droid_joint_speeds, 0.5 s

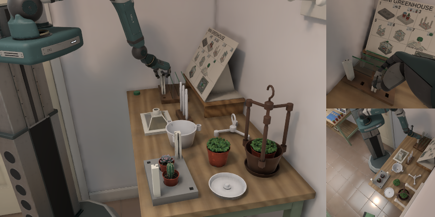R joints -61 71 94 -30 43, 328 559 129, -23 43 -87, 88 47 0, 18, tips 15 24 124, 16 70 125, 6 43 74. Torso joints 916. Base. Camera 940 -798 652, -37 82 -43, 92 39 -5

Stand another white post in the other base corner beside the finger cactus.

[0.00, 0.00, 0.00, 0.00, 0.00, 0.89, -0.002, 0.010, 0.000, -0.002, -0.010, 0.000, 0.000, 0.000, 0.000, 0.000, 0.000, 0.000, 0.000]
